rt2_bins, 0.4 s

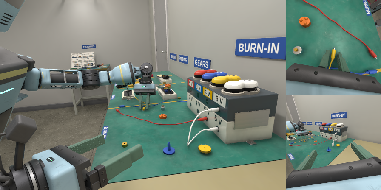R 488 -183 155, 78 62 -7, 62 -76 19, 110. L 604 368 15, -20 -51 -84, -93 36 0, 25. Base. Camera 521 -465 333, 9 95 -29, 99 -12 -8

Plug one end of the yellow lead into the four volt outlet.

0 128 128 128 128 128 128 0 128 128 129 128 128 128 255 128 128 128
